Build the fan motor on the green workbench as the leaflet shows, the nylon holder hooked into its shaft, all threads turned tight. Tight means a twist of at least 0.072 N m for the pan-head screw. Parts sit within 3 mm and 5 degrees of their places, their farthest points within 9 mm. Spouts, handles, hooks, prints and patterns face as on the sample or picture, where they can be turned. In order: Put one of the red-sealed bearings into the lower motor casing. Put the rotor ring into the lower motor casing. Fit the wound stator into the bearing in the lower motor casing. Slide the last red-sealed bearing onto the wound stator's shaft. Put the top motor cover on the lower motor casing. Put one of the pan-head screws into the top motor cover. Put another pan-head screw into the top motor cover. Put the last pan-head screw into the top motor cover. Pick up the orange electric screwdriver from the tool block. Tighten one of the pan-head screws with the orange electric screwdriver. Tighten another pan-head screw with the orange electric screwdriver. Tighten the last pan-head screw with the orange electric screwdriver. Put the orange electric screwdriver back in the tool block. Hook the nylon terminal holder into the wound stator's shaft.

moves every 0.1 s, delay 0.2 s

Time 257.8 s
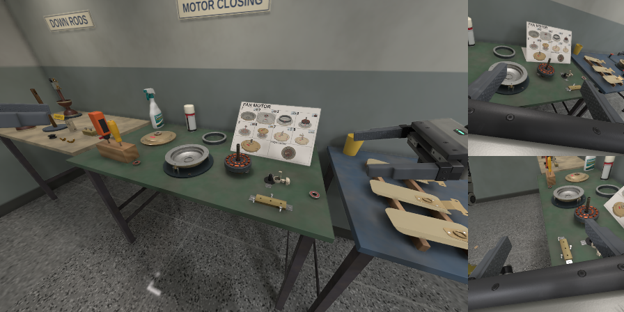C531 R560537318413530539538491592110e624562239 L412521326569518570572494431110e386576258 E501531

hold
R500498500 L500498500
R500492500e500492500 L500492500e500492500
R500484500e500484500 L500484500e500484500
R500477500e500478500 L500477500e499478500
R500474500e501475501 L500474500e498474501
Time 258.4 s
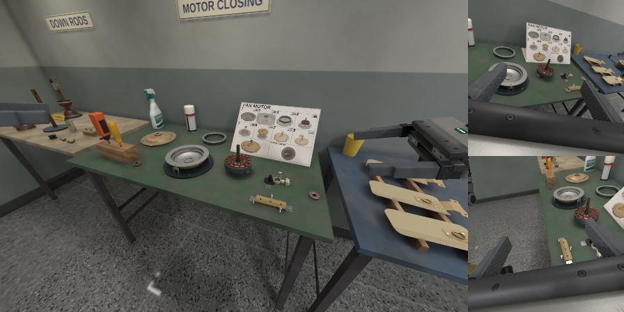C531 R560537318413530539538491592110e624563239 L412520326569518570572494431110e386577258 E501531

R500475500e501475501 L500475500e498475501
R500479500e500479500 L500479500e500479500
R500481500e500480500 L500481500e501481500
R500481500e500481500 L500481500e501481500
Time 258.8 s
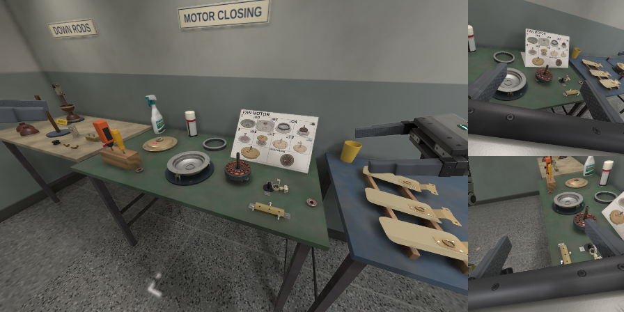C531 R560535318413530539538490592110e624560240 L412519326569518570572494431110e385574258 E501531

R500480500e500480500 L500480500e500480500
R500481500e499481500 L500481500e501481500
R500486500e498485498 L500486500e503485498
R500494500 L500494500
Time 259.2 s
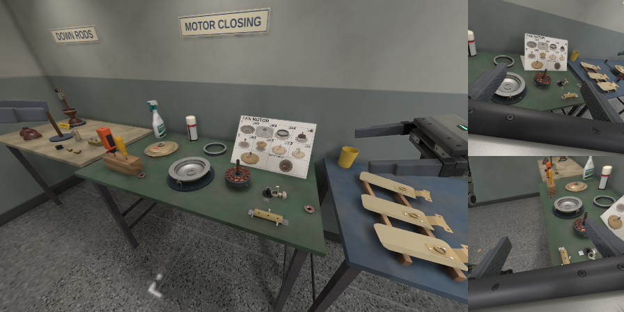C531 R560535318413530539538491592110e624562240 L412519326569518570572494431110e385576258 E501531

hold
hold
hold
hold
